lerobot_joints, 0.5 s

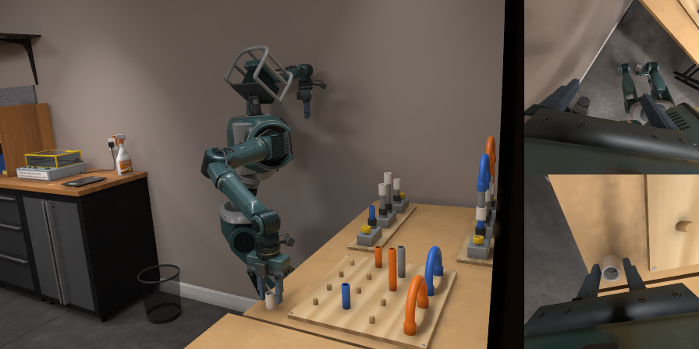R joints 89 136 -115 75 -83 65 -113, -53 -711 17, -1 -1 -100, 78 -63 0, 40. L joints 0 132 34 114 142 -96 25, 302 269 412, 0 -1 -100, -27 -96 1, 110. Torso joints 392. Base. Camera -176 -1790 585, 11 97 -21, 99 -13 -8
{"right_j1.pos": 89.4, "right_j2.pos": 135.9, "right_j3.pos": -115.4, "right_j4.pos": 75.2, "right_j5.pos": -83.2, "right_j6.pos": 65.1, "right_j7.pos": -113.0, "right_grip.pos": 36, "left_j1.pos": -0.4, "left_j2.pos": 131.7, "left_j3.pos": 34.4, "left_j4.pos": 113.6, "left_j5.pos": 141.7, "left_j6.pos": -96.4, "left_j7.pos": 24.5, "left_grip.pos": 100, "t1.pos": 392.3, "forward.pos": 0.0, "left.pos": 0.0, "turn_left.pos": 0.0}

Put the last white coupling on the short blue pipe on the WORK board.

{"right_j1.pos": 89.1, "right_j2.pos": 136.0, "right_j3.pos": -115.1, "right_j4.pos": 75.4, "right_j5.pos": -83.1, "right_j6.pos": 65.2, "right_j7.pos": -113.0, "right_grip.pos": 0, "left_j1.pos": -0.4, "left_j2.pos": 131.7, "left_j3.pos": 34.3, "left_j4.pos": 113.6, "left_j5.pos": 141.7, "left_j6.pos": -96.4, "left_j7.pos": 24.5, "left_grip.pos": 100, "t1.pos": 392.3, "forward.pos": -0.1, "left.pos": -0.1, "turn_left.pos": 0.0}
